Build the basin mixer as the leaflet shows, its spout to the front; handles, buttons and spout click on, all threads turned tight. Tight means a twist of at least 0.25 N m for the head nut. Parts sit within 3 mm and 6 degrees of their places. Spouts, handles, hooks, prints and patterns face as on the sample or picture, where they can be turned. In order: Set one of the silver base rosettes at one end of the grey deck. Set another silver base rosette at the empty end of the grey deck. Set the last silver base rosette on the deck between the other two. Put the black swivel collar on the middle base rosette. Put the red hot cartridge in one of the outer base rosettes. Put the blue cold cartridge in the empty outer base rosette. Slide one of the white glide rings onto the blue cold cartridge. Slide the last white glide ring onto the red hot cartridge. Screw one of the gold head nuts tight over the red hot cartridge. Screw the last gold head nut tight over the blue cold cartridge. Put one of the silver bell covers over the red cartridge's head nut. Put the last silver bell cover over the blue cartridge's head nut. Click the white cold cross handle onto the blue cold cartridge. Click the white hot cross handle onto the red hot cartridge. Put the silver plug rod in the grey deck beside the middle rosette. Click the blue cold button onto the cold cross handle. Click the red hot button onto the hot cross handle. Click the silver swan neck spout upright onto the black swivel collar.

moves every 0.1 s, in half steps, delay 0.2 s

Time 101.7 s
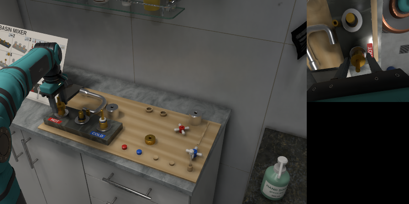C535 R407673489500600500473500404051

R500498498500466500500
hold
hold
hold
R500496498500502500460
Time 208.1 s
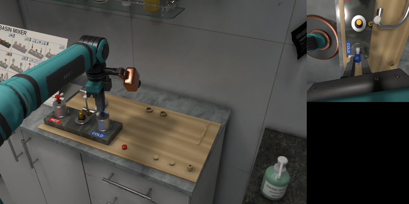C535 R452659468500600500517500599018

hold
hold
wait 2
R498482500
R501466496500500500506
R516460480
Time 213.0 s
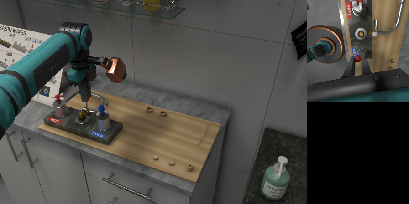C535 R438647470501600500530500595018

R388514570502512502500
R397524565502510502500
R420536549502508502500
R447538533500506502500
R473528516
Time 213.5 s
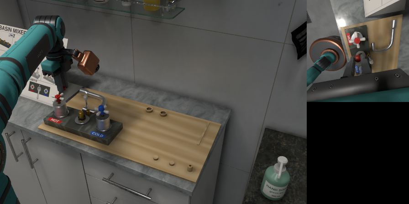C535 R414648485501600500539500592018

R489512504500502500500
R498502500
hold
hold
hold
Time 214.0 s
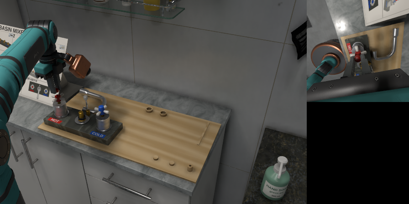C535 R407653489500600500541500591018

R500508498
R500518498
R500522498
R500522498
R500520498
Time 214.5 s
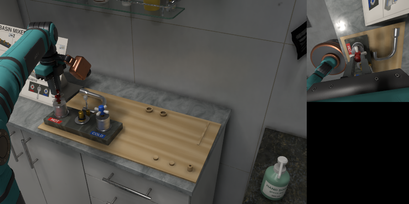C535 R407655489500600500542500591018

R500522498
R500524498
R500530498
R500532498
hold
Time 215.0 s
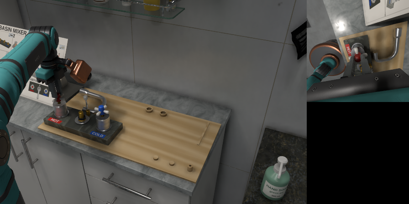C535 R407658489500600501542499591018

hold
R500520498
R500512498
R500502498
R500496498
R500494498
hold
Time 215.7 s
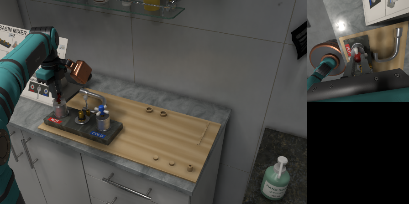C535 R407659489500600500542500591018

hold
R500494498502500500512
hold
hold
hold
hold
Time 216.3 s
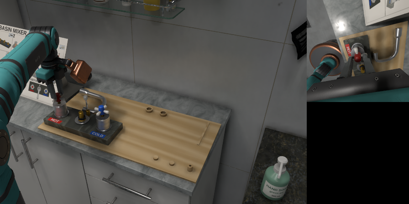C535 R407658489500600500542500591030

hold
R498480498
R502464500
R516460513505500505500
R535470531510500510505
R558490551518500515500
R577508568523502520500
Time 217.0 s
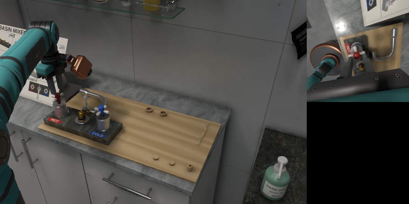C535 R408653491498600502542499591033

R588522578528502523500
R591532581530500526500
R589540581530500526500
R588546578528500523500
R581552571527500521500
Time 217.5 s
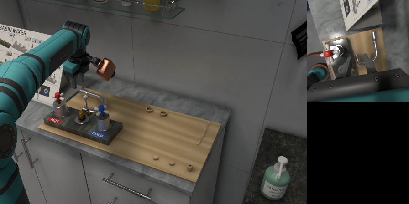C535 R425657507481596519542490590035

R571558561525498519500
R548556541518498513500
R527548521
R509530506
hold
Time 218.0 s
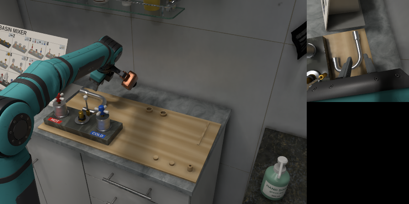C535 R440669521467588535543482588035

R498502498
hold
hold
R495508505
R490520510500498500500
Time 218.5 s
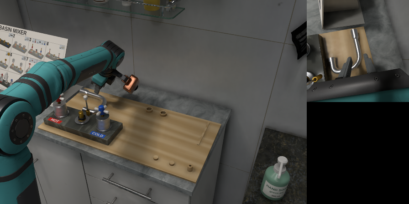C535 R441672521467587535544481588035

R484536520500496500500
R480542523
R477544524
R476540520
R485534514
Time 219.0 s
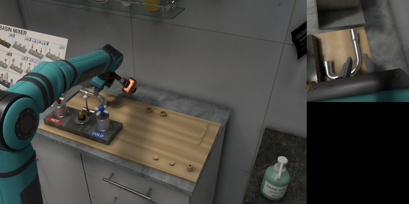C535 R438679525466588535542481589035

R493528505
R498516500
hold
R498500498
R500498498500498500465
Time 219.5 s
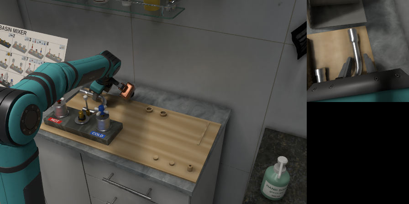C535 R436685528466587535542481589035

hold
R500498498
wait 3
R498478498
R498454498
R499418496500500498500
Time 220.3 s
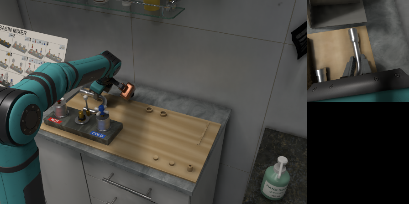C535 R436686528466587534541481589019

R499392494499502496500
R498374486494502491500
R498370477489502484500
R496378467484500475500
R495390459481502470500
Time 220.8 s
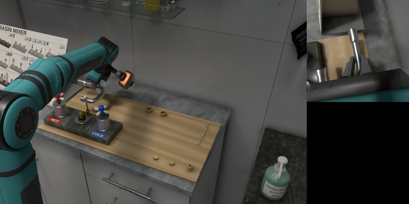C535 R435669527468589534542481589019

R494404452480502466500
R494420450478502464500
R494436450476500461500
R494448450476500461500
R495454448477500459500
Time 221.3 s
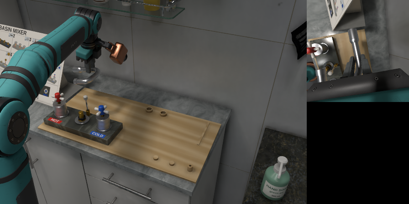C535 R435645518490597522539484591019

R495460448477500459500
R495466448477500459500
R495470448477500459500
R495474448479500460500
R493478448479498460500
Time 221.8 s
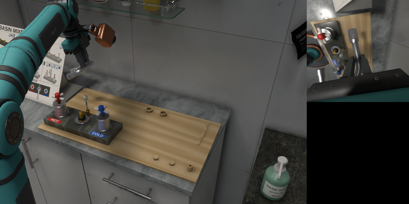C535 R434636507521598505534488593019

R493484448479498460500
R493486450479498460500
R494490450479498460500
R494492450479496458500
R494496450479496458500
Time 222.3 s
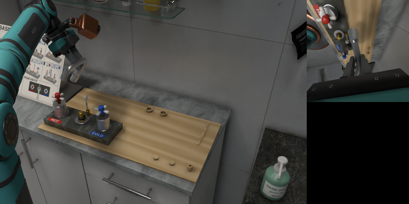C535 R433631496550586491530492595019

R493500450481496458500
R493508450483496460500
R492518452483496460500
R493538458484496465500
R494556464487498469500
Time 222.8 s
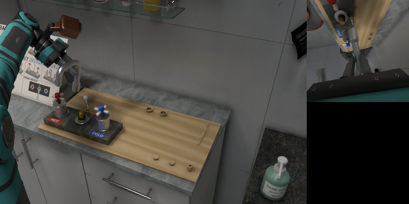C535 R431631485575564482526497597019

R496562477491498482500
R498556487
R501536494
hold
R500502498500500500500
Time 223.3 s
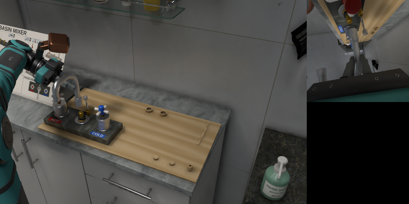C535 R430643479587546480523500597019

hold
hold
R501506496498502500500
R503516496
R503522496
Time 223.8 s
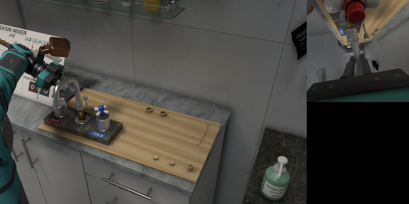C535 R430645479587546480523500597019

R502522498
R500524498
R500528498
R500528498
R503526496
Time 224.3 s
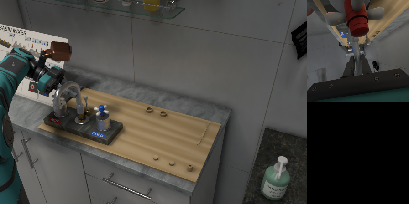C535 R430650479587545479524500597019

R505522497
R507522497
R507522497
R507520497497500504500
hold
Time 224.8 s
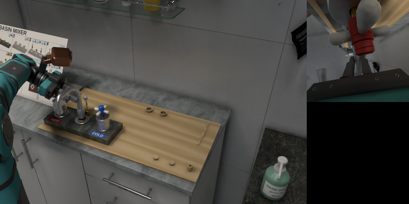C535 R431654478587544479524499597019

hold
R506506499
R502498500
R502496500
hold
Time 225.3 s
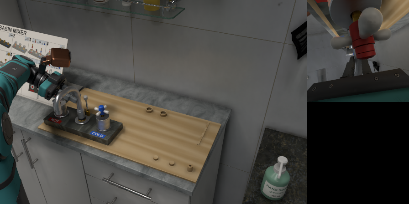C535 R430655478587543478524500597019

hold
R502496498499496504519
hold
hold
R500498498
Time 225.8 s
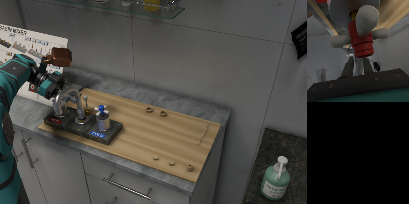C535 R430655479587545478525500597036

R500498498500500500500
hold
hold
R487490502
R473482505
R456470510
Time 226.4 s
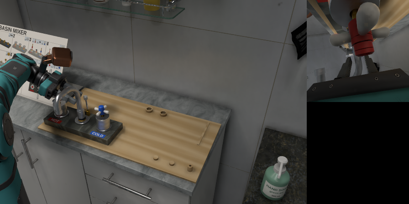C535 R430655479586545479524500597038

R445460513
R445442513
R452430510
R462434508
R475448504
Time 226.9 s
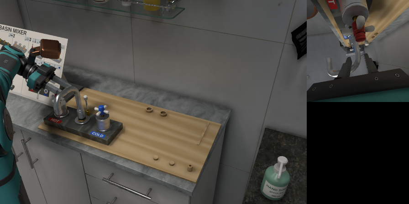C535 R420646481586546479524500597038

R487468502
R496484499
hold
hold
hold
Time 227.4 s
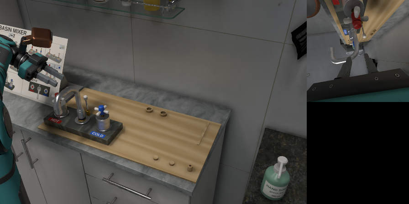C535 R415638483586546479524500597038

hold
R503498496
R505498497
hold
hold
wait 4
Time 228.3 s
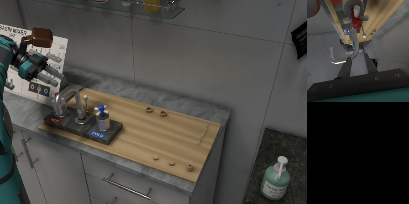C535 R415638482586545479524500597038

hold
hold
hold
hold
hold
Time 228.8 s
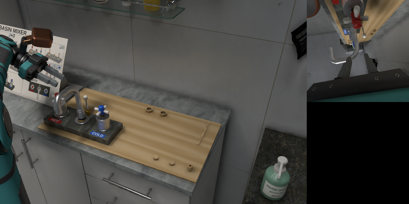C535 R415638482586545479524500597038

done
